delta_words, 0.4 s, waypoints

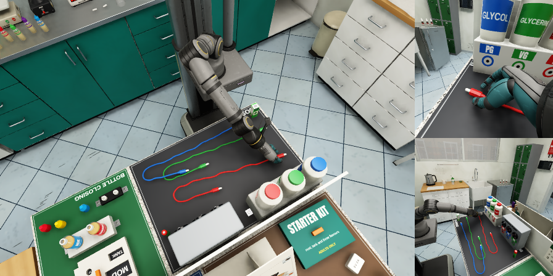R 237 879 350, 59 79 17, 30 -2 -95, 15, tips 13 20 105, 13 58 105, 5 37 63. Base. Camera 899, -6 89 45, 100 6 0

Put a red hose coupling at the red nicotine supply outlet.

R right 1 down 10 away 1 close 4t500503500i500497500m500500500 B500500500
